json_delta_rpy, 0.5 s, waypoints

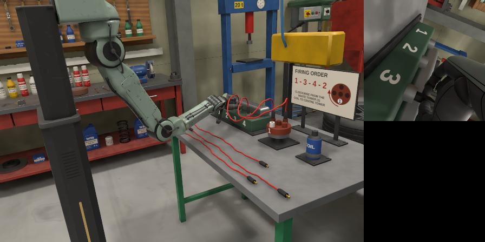R 843 182 117, 94 -19 -28, 21 98 5, 2, tips 22 40 127, 25 70 131, 8 54 76, -13 51 68. Base. Camera -150 -1023 575, 42 85 -32, 88 -47 -8

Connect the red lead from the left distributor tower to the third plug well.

{"arm": {"position": {"x": 0.1, "y": -0.1, "z": 1.3}, "rotation": {"roll": 0.1, "pitch": 0.1, "yaw": 0.0}, "grip": 0.05, "thumb": {"thumb_x": -0.6, "thumb_y": -3.9, "thumb_z": 0.0}, "index": {"index_x": -2.1, "index_y": 2.7, "index_z": -0.3}, "middle": {"middle_x": 0.0, "middle_y": 0.0, "middle_z": 0.1}, "ring": {"ring_x": 0.0, "ring_y": 0.0, "ring_z": 0.1}}, "base": {"forward": 0.1, "left": 0.0, "turn_left": 0.0}}
